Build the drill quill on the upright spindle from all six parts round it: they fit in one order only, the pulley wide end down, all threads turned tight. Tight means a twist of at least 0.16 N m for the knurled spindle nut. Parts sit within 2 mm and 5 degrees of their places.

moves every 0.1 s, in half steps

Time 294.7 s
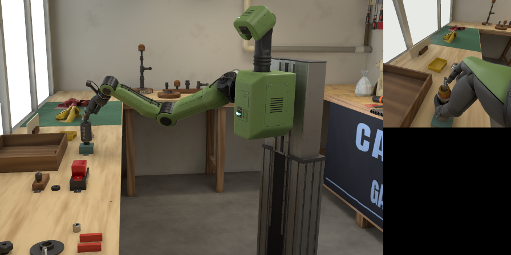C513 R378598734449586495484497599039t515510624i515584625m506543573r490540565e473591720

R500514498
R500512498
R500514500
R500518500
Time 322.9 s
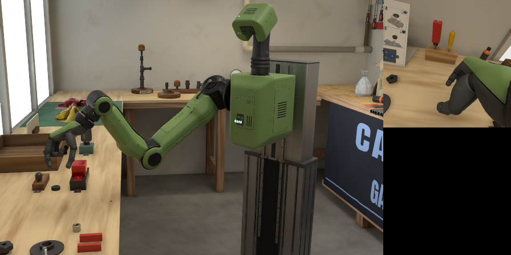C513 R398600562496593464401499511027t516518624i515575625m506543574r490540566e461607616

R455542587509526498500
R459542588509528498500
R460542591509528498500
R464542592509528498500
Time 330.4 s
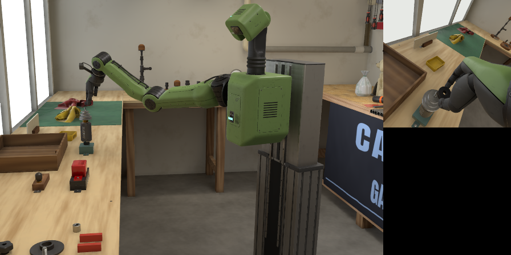C513 R382580736482598493466500594014t516526624i515567625m507544566r490542559e461571703

R498500491t500510498i501489497m500501498r500501498
Rt501511498i502488497
Ri502489497r500501498
Rm500500499
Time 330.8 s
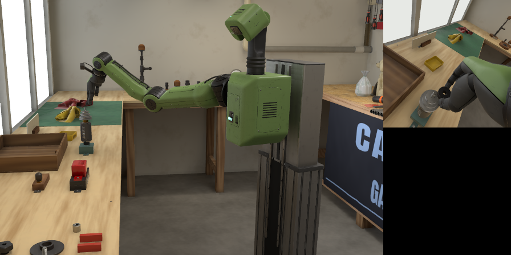C513 R382580736482598493467500594014t515526624i515566625m507545564r490543557e462572703

hold
hold
R491500496500496500500
R483502494498490500500
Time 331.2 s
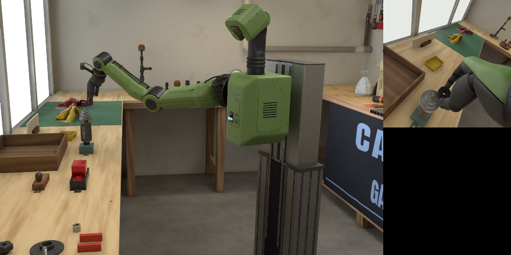C513 R382580736482598493466500594014t516526624i515566625m507545563r490544556e461571702

R480504491498488500500
R480506491500490502500
R487510495t500507498i501493498
R494512499500500500500t500504499i500496499m500500501r500499501
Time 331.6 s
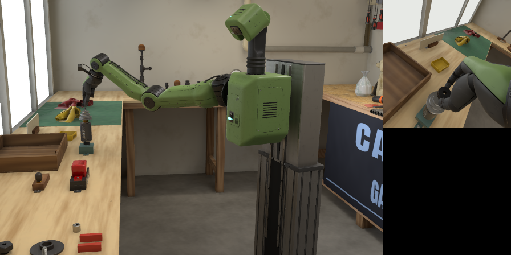C513 R378582734483598491459501591014t516526624i515566625m507545563r490544556e460570700

R500512500500504500500m500500502r500499502
R500512500m500499503r500499503
R500512498500504500500r500499502
R500512498500504500500
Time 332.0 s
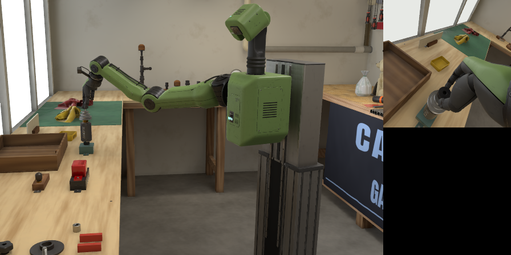C513 R377585734482598491462501592015t515526624i515567625m507544565r490542558e460572700

R500510500500504500500
R500510500
hold
hold
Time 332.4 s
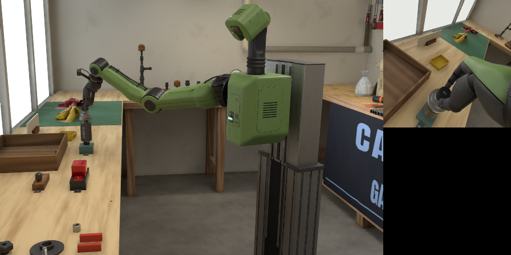C513 R377587734482598492463501593015t515526624i515567625m507544566r490542559e460573700

R500502498498512508500t500504499i501496499m500500501r500500501
R500502498498522514500t500501500i500499500r500500501
R502502500497526518500t501499500i500501500m500500499r500500499
R502502500496526517500t501497500i500502500m500500499r500500499
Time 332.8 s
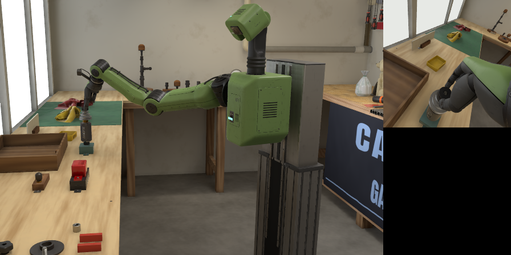C513 R377587734472596493476500597016t514525624i515568625m507544566r490542559e462576702

R502502499495526519500i500502500
R505502497497526520500
R505500497498524522500i500501500m500500503r500499502
R506500501499522520500i500501500m500500505r500499505
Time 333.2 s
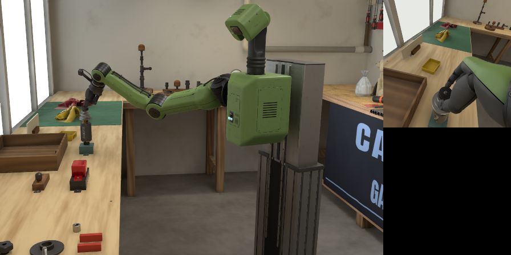C513 R377587734457590498495500600019t515523624i515569625m507544566r490542559e465580704

R503500519499516512500m499500506r500499505
R499500537m499500505r500499505
R481500532500494500500t500503500m500500502
R466502512500484500500t502511499m500500502
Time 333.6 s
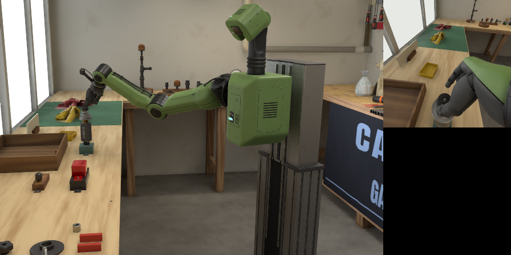C513 R376587738452588500500500600031t513511625i515571625m506543572r490540565e465579705

R471504468500484500500t503516499
R492502434502488500500t502515499
R519498441502500500500t500505500
R540498473500514500500t499499500m500500501
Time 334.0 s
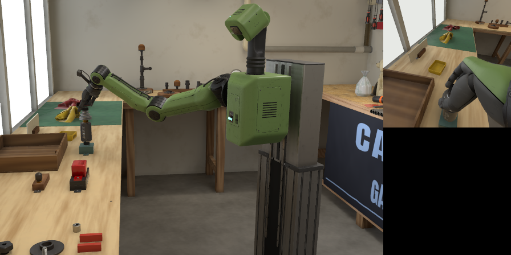C513 R374587729451587497493499600016t516527624i516574626m506543573r490540565e464582702

R549500496499520498500t499496500r500500501
R553498503499522498500i499488499
R535496532500520500500i499484498
R508498566500514500500i500487498
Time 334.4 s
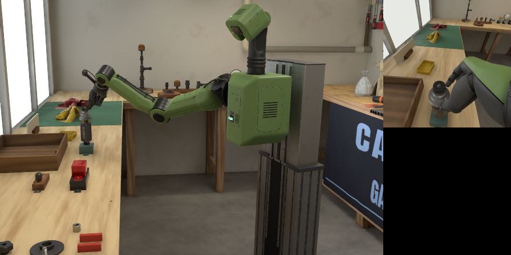C513 R382587731451587503506500600019t515524624i515573626m506543574r490540566e468584706

R479504557499500498500i499498499
R464504526498486500500i500502500
R454504509502478500500t507506500i500504501
R449508499502478500500t513509501
